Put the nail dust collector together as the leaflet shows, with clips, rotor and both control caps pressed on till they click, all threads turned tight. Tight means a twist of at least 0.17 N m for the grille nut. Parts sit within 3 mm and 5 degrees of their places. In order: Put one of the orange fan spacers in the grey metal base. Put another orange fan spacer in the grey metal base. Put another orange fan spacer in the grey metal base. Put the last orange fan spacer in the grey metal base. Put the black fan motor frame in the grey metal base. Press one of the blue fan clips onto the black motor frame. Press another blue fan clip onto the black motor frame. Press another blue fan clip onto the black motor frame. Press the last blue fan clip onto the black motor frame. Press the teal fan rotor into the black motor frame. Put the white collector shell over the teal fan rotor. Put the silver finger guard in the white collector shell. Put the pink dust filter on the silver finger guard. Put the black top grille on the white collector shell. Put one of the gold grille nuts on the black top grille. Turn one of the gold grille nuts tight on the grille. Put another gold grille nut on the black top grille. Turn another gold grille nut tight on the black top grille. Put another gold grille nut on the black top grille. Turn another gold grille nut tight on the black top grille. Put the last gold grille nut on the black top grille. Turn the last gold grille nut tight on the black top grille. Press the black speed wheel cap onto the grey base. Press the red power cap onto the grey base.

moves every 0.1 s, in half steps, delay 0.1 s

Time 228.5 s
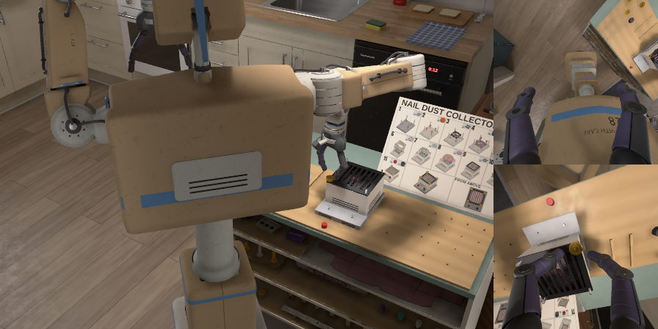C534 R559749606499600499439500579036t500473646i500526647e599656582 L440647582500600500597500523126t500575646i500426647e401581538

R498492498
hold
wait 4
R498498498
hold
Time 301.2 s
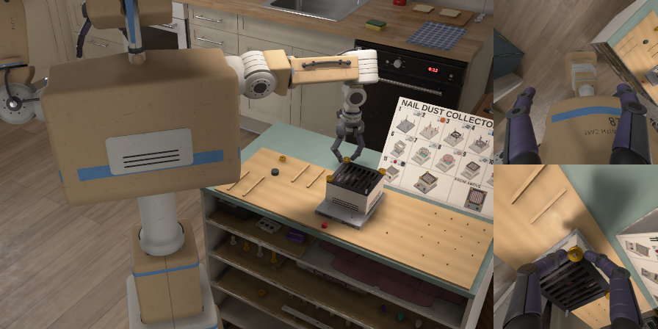C534 R576754632499600499596501529027t500477646i500521646e569654588 L400647607500600500597500522126t500575646i500426647e361581563

R498496496500474500500t500499500
R498494496500430500500
R498494496500400500500
R498496496502388500500
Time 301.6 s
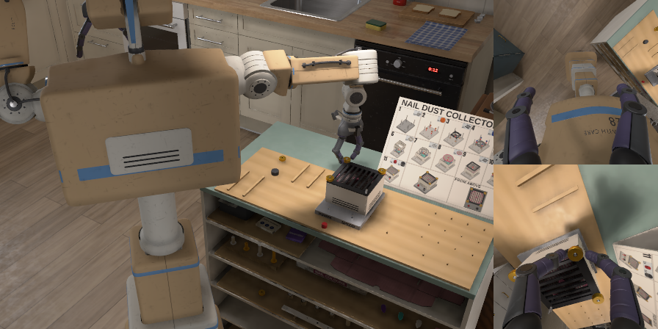C534 R576754632500600499580501560030t500476646i500523646e569654588 L400647607500600500597500522126t500575646i500426647e361581563

R498496496502388500500
R498496496500390500500
R498496498500386500500
R498496498500386502500
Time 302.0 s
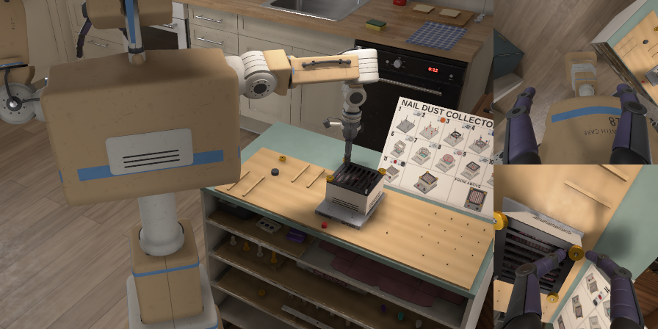C534 R576754632500600499508501600030t500476646i500523646e569654588 L400647607500600500597500522126t500575646i500426647e361581563

R498496496500388502500
R498498496500388500500
R498496496502390500500
R496496496502388500500
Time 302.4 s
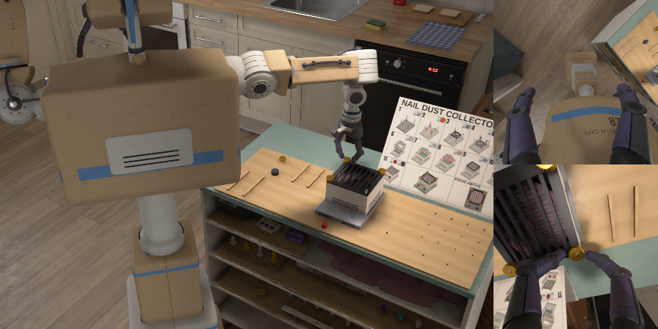C534 R576754632500600499430500572030t500476646i500523646e569654588 L400647607500600500597500522126t500575646i500426647e361581563

R498496496500388500500
R498496498500388500500
R498498498500388500500
R498498496500390500500
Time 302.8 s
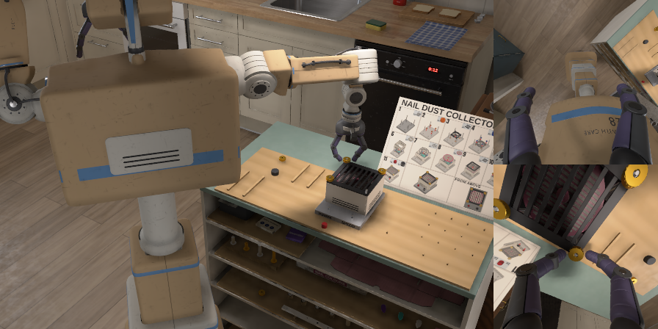C534 R576754632500600499400500495030t500476646i500523646e569654588 L400647607500600500597500522126t500575646i500426647e361581563

R498496496500388502500
R498494496502388502500
R498496496502390500500
R498496496502386500500
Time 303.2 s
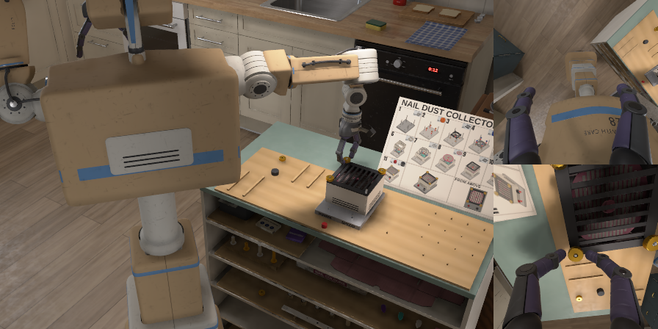C534 R576754632499600499438499421030t500476646i500523646e569654588 L400647607500600500597500522126t500575646i500426647e361581563

R498498498500388500500
R498498498500390500500
R498496496500390500500
R498496496502388500500
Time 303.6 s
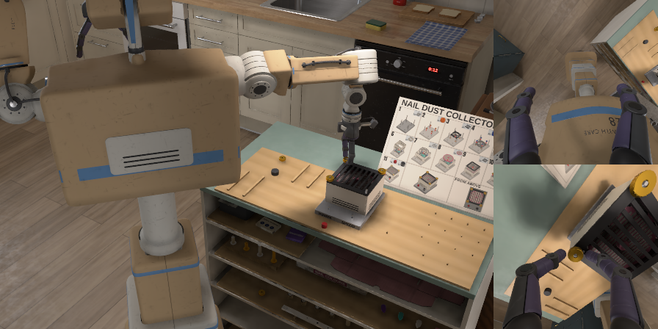C534 R576755632500600499518499402030t500476646i500523646e569654588 L400647607500600500597500522126t500575646i500426647e361581563

R498496498502388502500t500503499i500497499
R498498496500390502500t500509497i500488496
R498500496500414500500t500504501i500496501
R498498498500460500500t500499501
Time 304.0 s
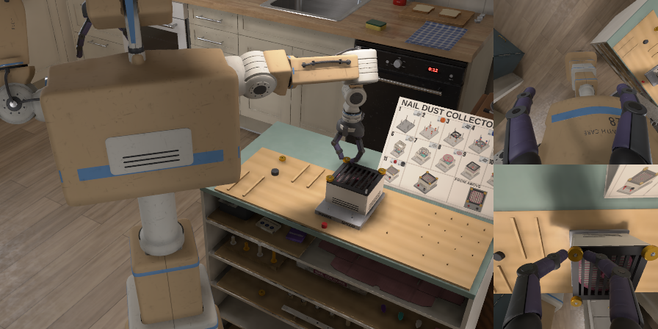C534 R576755632499600499585500447020t500481645i500518644e569654588 L400647607500600500597500522126t500575646i500426647e361581563

R498496496500488500500t500504499i500494499
Rt500516493i500477489
Rt500528486i500462477
Rt500528486i500462477
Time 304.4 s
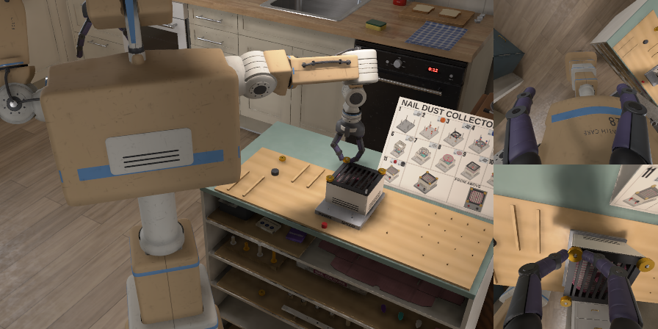C534 R576755632500600499590500456017t500482645i500516645e569654588 L400647607500600500597500522126t500575646i500426647e361581563

R498496496502528500500i500463478
R498496496500574498500
R498494496500604498500
R498494496500612500500
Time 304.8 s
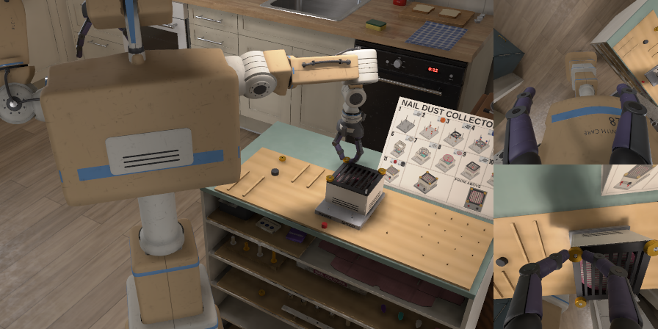C534 R576755632500600499568499427016t500483645i500516645e569654588 L400647607500600500597500522126t500575646i500426647e361581563

R500496496500612500500
R498496496500614498500
R498494496500614498500
R500494498500612500500
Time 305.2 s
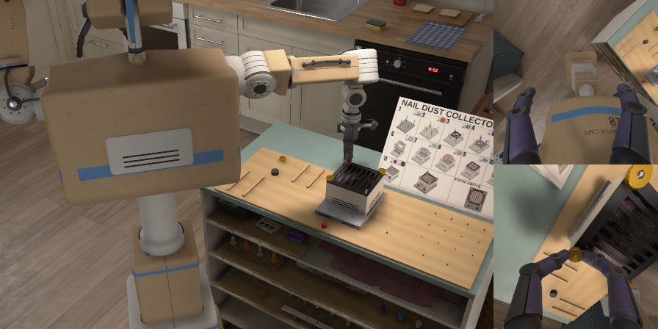C534 R576755632500600500488500401016t500483645i500516645e569654588 L400647607500600500597500522126t500575646i500426647e361581563

R500494498498614500500
R498494496498614498500
R498496496500614498500
R500494496500616498500
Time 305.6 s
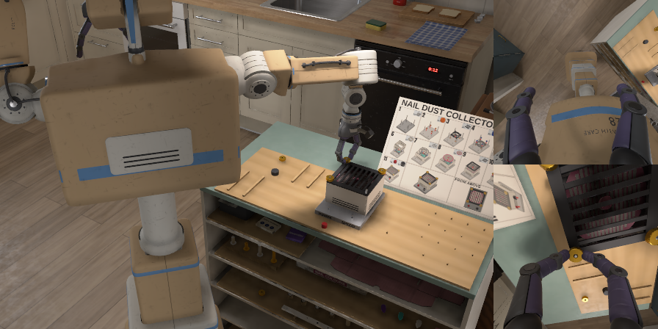C534 R576755632500600499417499445016t500483645i500516645e569655588 L400647607500600500597500522126t500575646i500426647e361581563

R500494496500614500500
R498496496500614500500
R498494496500614498500
R498494496500616498500
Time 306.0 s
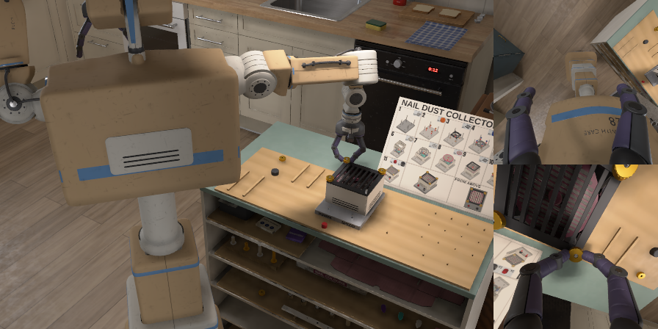C534 R576755632500600499404500528016t500483645i500516645e569655588 L400647607500600500597500522126t500575646i500426647e361581563

R500494496500614500500
R500494496500614500500
R498494496500616498500
R498494496500612498500
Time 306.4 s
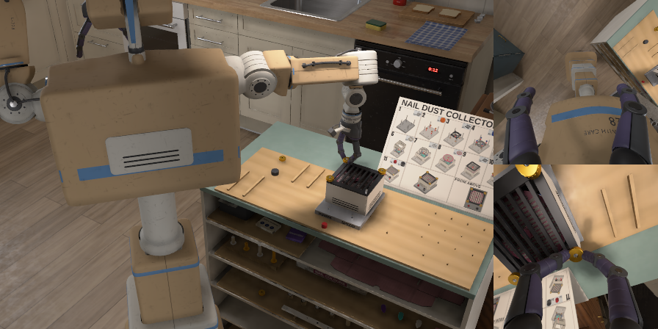C534 R576755632500600499460500592016t500483645i500516645e569655588 L400647607500600500597500522126t500575646i500426647e361581563

R500494496500588500500
R500494496500544500500
hold
hold
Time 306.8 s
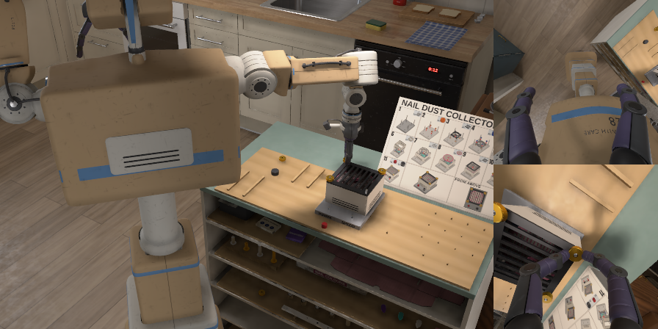C534 R576755632500600499509501600016t500483645i500516645e569655588 L400647607500600500597500522126t500575646i500426647e361581563

hold
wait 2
R498492494
hold
hold
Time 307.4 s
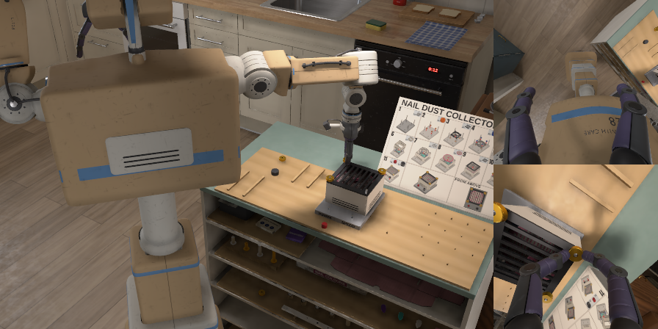C534 R576755632500600499509501600016t500483645i500516645e569655588 L400647607500600500597500522126t500575646i500426647e361581563

hold
Rt500514494i500479491
Rt500499500i500499500
Rt500498500i500502500
Rt500496500i500503500
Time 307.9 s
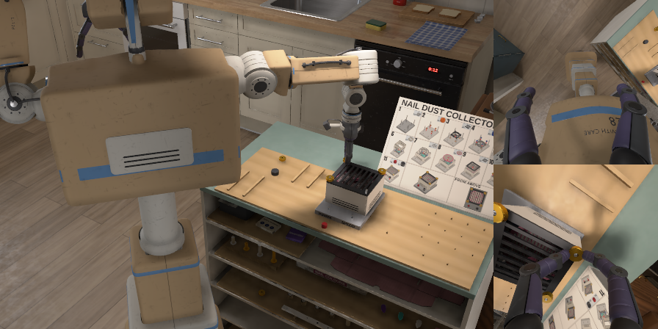C534 R576755632500600499509501600018t500483645i500518646e569654588 L400647607500600500597500522126t500575646i500426647e360581563

Rt500493500i500506499
Rt500493501i500507500
hold
Ri500503501
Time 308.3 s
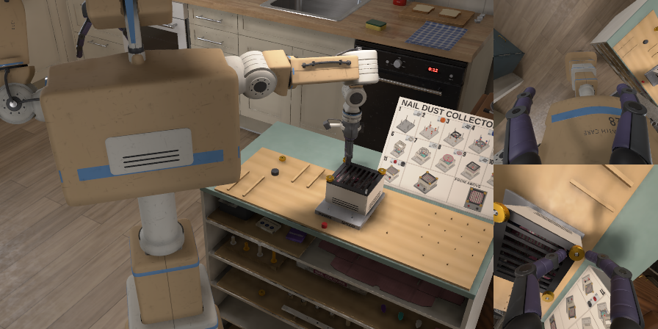C534 R576755632500600499510501600031t500476645i500524646e569654588 L400647607500600500597500522126t500575646i500426647e361581563

Rt500499500
Rt500499500
R498488496
R498470496
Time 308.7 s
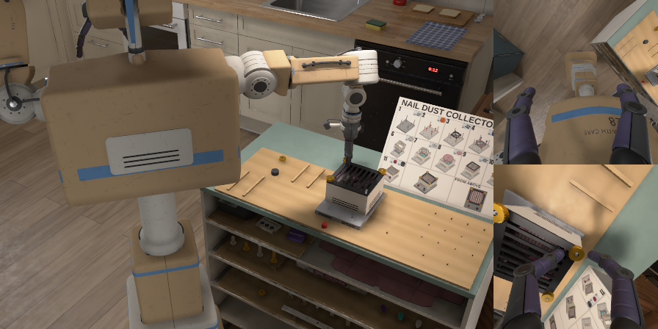C534 R576754632500600499510501600037t500474646i500527647e569654588 L400647607500600500597500522126t500575646i500426647e361581563

R494460500500494500500
R484462506500484500500
R470476518500466500500
R454492531500444502500
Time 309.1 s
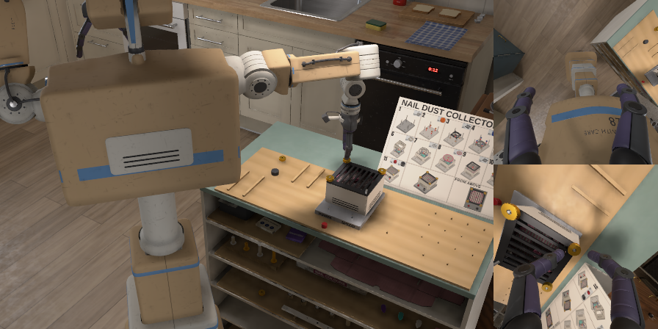C534 R574747634500600499500501600037t500473646i500527647e570650587 L400647607500600500597500522126t500575646i500426647e361581563

R441508541500426502500e480562536
R433520547500418500500e471558544
R427526551500414500500e463550556
R427530551500412500500e457542559
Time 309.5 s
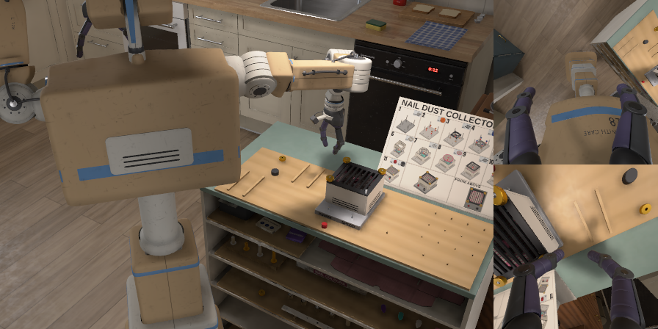C534 R561751644499600499446500584037t500473646i500527647e566661594 L400647607500600500597500522126t500575646i500426647e361581563

R429530549502412500500e455530561
R431532549502414500500e451524559
R429532551502412500500
R429532551502412500500
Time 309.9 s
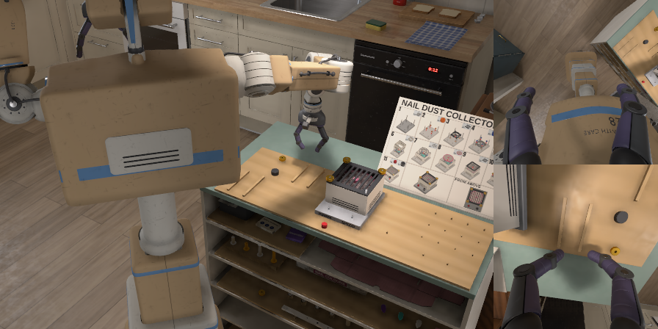C534 R546759656499600499405500532037t500473646i500527647e556668607 L400647607500600500597500522126t500575646i500426647e361581563

R431532549502414500500
R433530549502416500500
R441524541502426500500
R452520533502438498500
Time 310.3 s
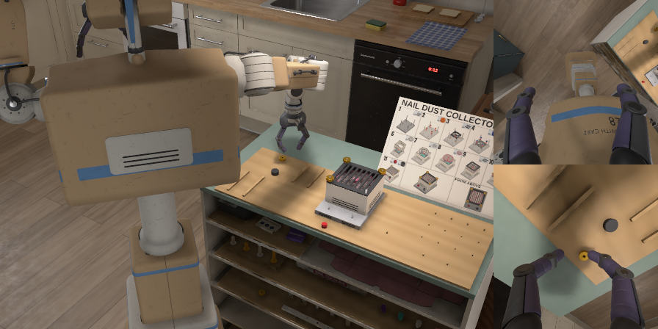C534 R531766668499600499405499469037t500473646i500527647e541673620 L400647607500600500597500522126t500575646i500426647e361581563

R466516522502458498500
R480516510502476500500
R492512502502490500500
hold
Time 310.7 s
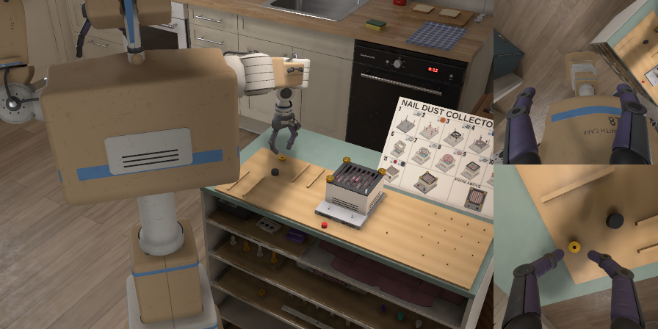C534 R525771673499600499418499443037t500473646i500527647e529675626 L400647607500600500597500522126t500575646i500426647e361581563

hold
hold
hold
hold
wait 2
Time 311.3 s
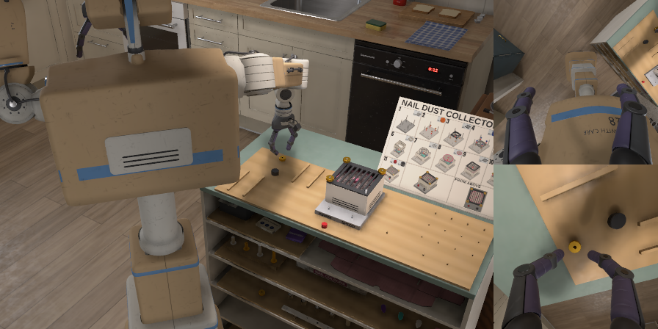C534 R525771673500600499418499443037t500473646i500527647e528675626 L400647607500600500597500522126t500575646i500426647e361581563

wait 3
R496506496500486500500
R496516496500474500500
R498524498500472500500
R498530496500476500500
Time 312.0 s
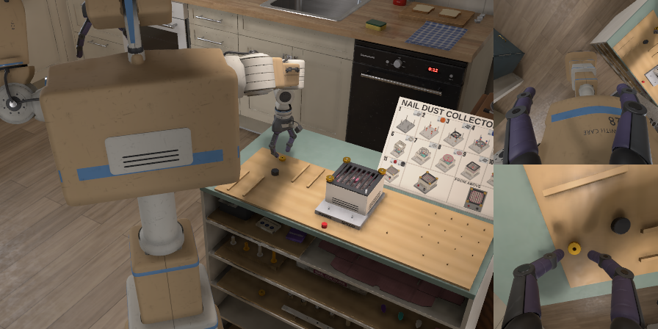C534 R525775673499600499425499433037t500473646i500527647e526676627 L400647607500600500597500522126t500575646i500426647e361581563

R498524496
R498512496502496498500
R498502496
hold
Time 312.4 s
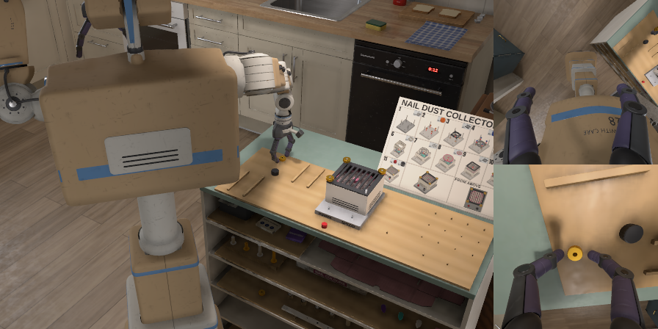C534 R525780673500600499431499427037t500473646i500527647e514680629 L400647607500600500597500522126t500575646i500426647e361581563

R498494494500500500500
R498494494t500504500i500495500
hold
Rt500504500i500495500
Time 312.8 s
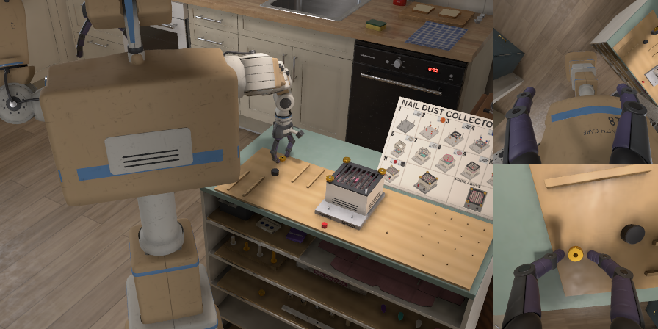C534 R525780673500600499431499427033t500475646i500525647e513680629 L400647607500600500597500522126t500575646i500426647e361581563

Rt500504500i500495500
Rt500504500i500495500
Rt500504500i500495500
Rt500504500i500495500
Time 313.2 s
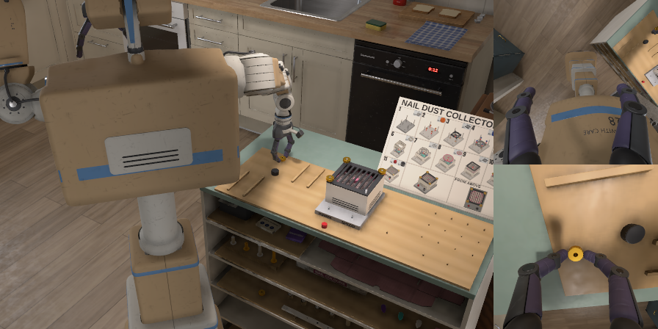C534 R525780673500600499431499427022t500480646i500519647e513680629 L400647607500600500597500522126t500575646i500426647e361581563

Rt500501500i500498499
Rt500503499i500493498
Rt500507497i500489495
Rt500508497i500487495
Rt500508497
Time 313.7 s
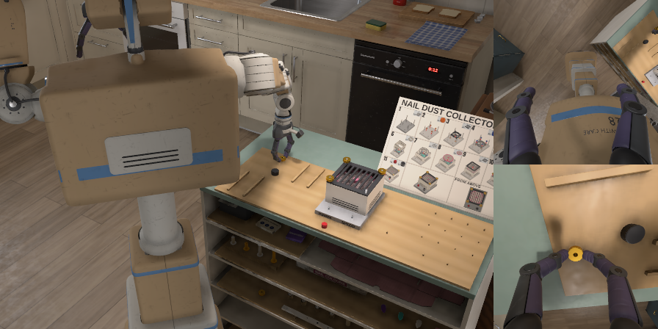C534 R525780673500600499431499427019t500481646i500517646e513680629 L400647607500600500597500522126t500575646i500426647e361581563

Rt500509497i500488496
hold
hold
hold
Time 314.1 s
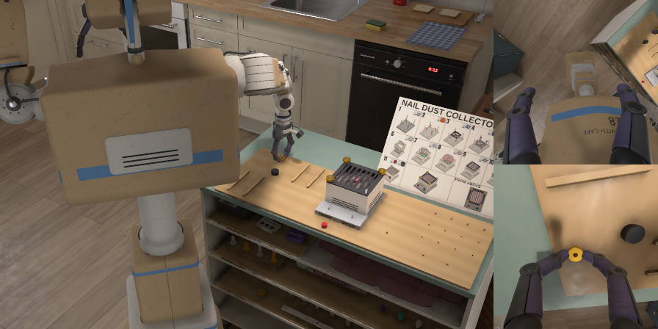C534 R525780673500600499431499427018t500482646i500517646e513681629 L400647607500600500597500522126t500575646i500426647e361581563

R498486494502500500500e514494500
R496476490500500500500e534488498
R502468480498496500500e570492483
R512460476500488500500e592494471
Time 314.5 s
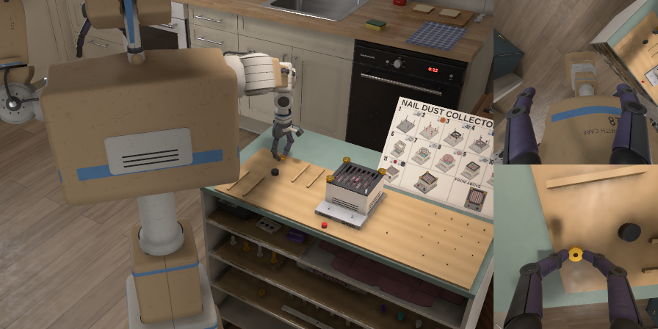C534 R525778673500600499432499427018t500482646i500517646e517679628 L400647607500600500597500522126t500575646i500426647e361581563

R531456458502476500500
R543458435500464502500
R553454419500454502500
R557456411498450502500
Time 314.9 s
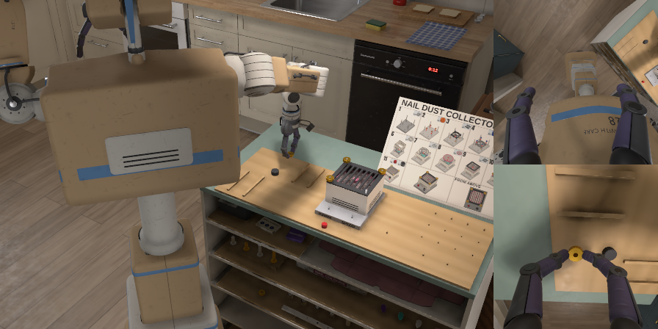C534 R533769663501600500449501414018t500482646i500517646e541677618 L400647607500600500597500522126t500575646i500426647e361581563

R559456409498448502500
R561454407498446502500
R559454409498446502500
R561454407496446502500
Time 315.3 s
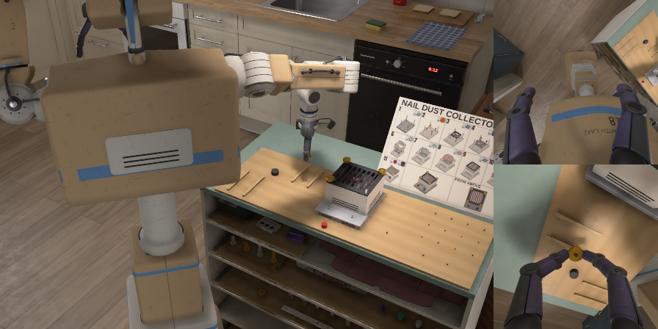C534 R546759644501600501486501401018t500482646i500517646e560667601 L400647607500600500597500522126t500575646i500426647e361581563

R563456407496446502500
R563458407498446504500
R563462407498446504500
R563468405498444502500
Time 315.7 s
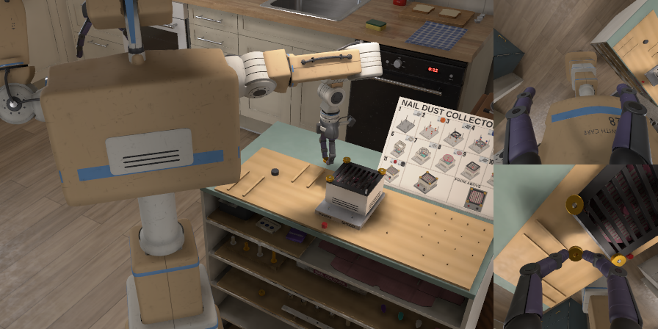C534 R560750625500600500527500404018t500482646i500517646e570649585 L400647607500600500597500522126t500575646i500426647e361581563

R565474405500444502500
R565476407500446502500
R565474409500446500500e493444456
R557476417500450500500
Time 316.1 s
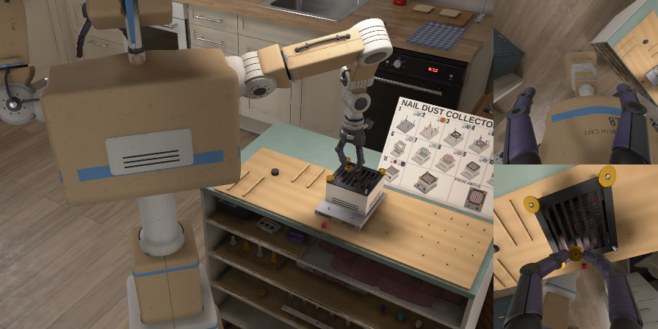C534 R575745604500600499564499424018t500482646i500517646e571631574 L400647607500600500597500522126t500575646i500426647e361581563

R547480431500458502500
R537486446500468500500
R522496466500480500500
R508504482500492500500
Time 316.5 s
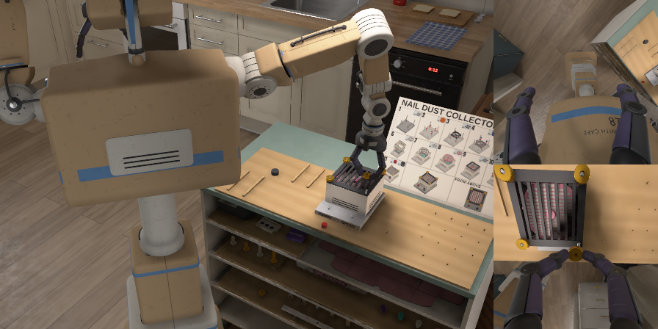C534 R585742591500600499584500445018t500482646i500517646e569623568 L400647607500600500597500522126t500575646i500426647e361581563

R502504492
hold
hold
hold
hold
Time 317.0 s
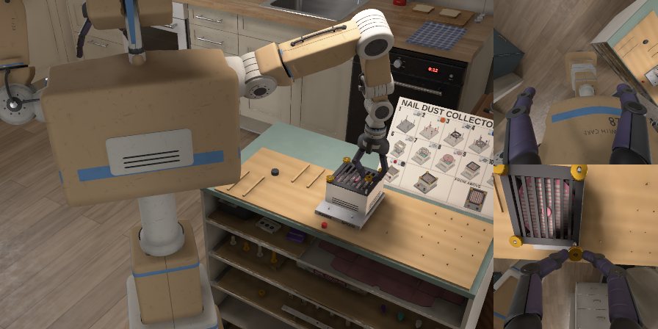C534 R585743590500600499585500447018t500482646i500517646e569623568 L400647607500600500597500522126t500575646i500426647e361581563

hold
R498500498
R498500500
hold
hold
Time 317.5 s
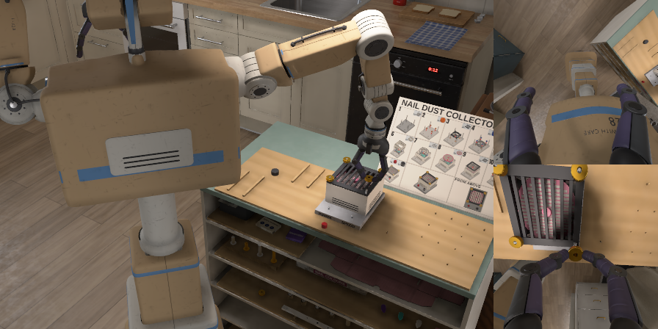C534 R585744590500600499585500447018t500482646i500517646e569624568 L400647607500600500597500522126t500575646i500426647e361581563

hold
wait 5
R496510494500498500500
R494524494
R494528494
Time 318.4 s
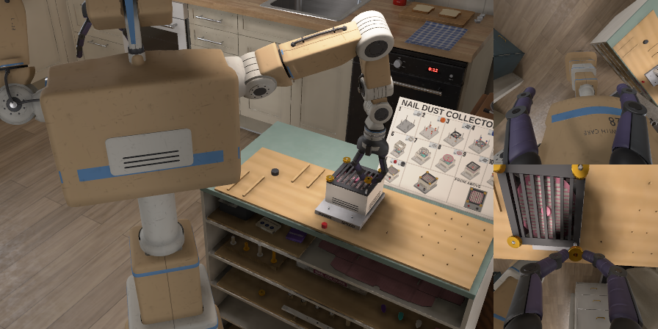C534 R585746589499600499585500447018t500482646i500517646e570625568 L400647607500600500597500522126t500575646i500426647e361581563

R496528496
R498522496
R496516498
R498512496
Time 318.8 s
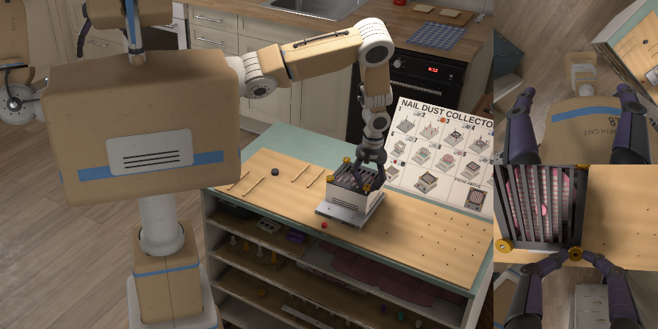C534 R585752589499600499585500447018t500482646i500517646e571630571 L400647607500600500597500522126t500575646i500426647e361581563

R498510496
R498504498
hold
hold
R498498498500546500500
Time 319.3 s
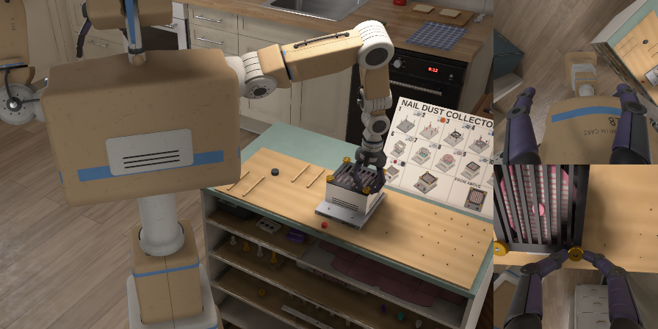C534 R585754589500600499585500447018t500482646i500517646e571632572 L400647607500600500597500522126t500575646i500426647e361581563

R498498498500592498500
R498498498500608498500
R498498498500610500500e504512484
R498498498500608500500
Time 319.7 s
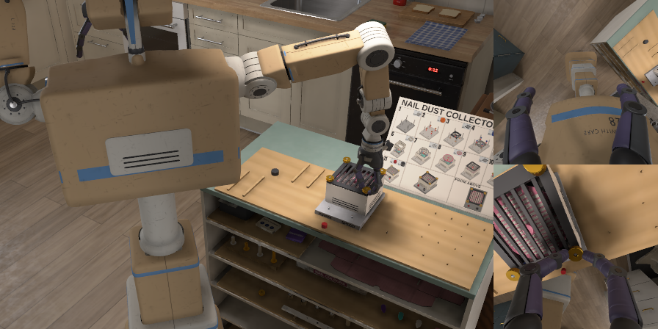C534 R584754589500600499545499411018t500482646i500517646e571632570 L400647607500600500597500522126t500575646i500426647e361581563

R498498498500608498500
R500498498500610498500
R500498498500608500500
R500498498500610500500
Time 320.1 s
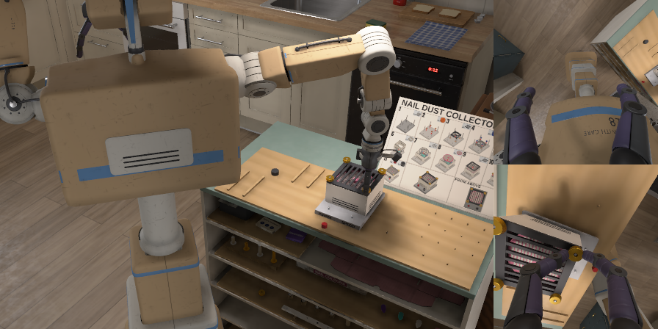C534 R584754590500600500465500406018t500482646i500517646e572634567 L400647607500600500597500522126t500575646i500426647e361581563

R500498498500610498500e502512488
R500498498500610498500
R500498498500608500500
R500498498500610500500e502514488
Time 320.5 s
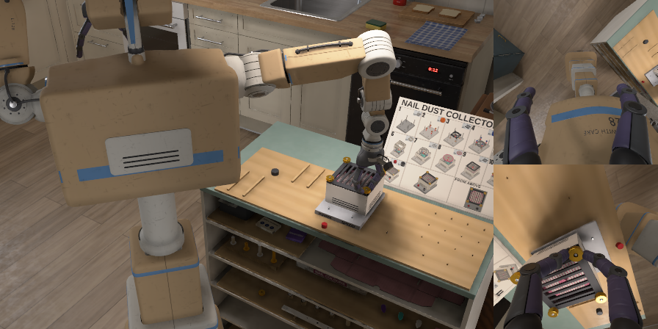C534 R585754590500600500407500462018t500482646i500517646e572635564 L400647607500600500597500522126t500575646i500426647e361581563

R500498498500608500500
R500498496500610500500
R500498496500608500500
R500498496500608500500e500514486
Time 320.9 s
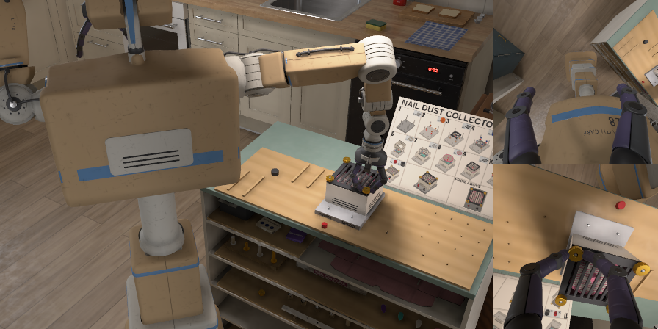C534 R585754590500600500410500544018t500482646i500517646e573637561 L400647607500600500597500522126t500575646i500426647e361581563

R500496496498610498500
R498496496498608498500
R498498496500608500500
R498498496502610500500e500518480
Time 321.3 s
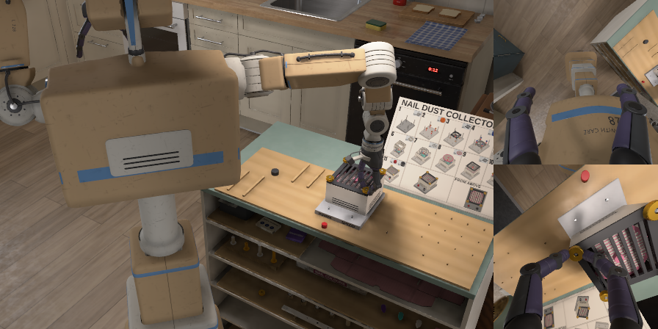C534 R585754590500600499471501596018t500483646i500517647e573640558 L400647607500600500597500522126t500575646i500426647e362581563

R498496496500608500500
R498496496500608500500
R498498496500608498500
R498498496500610498500e500518484
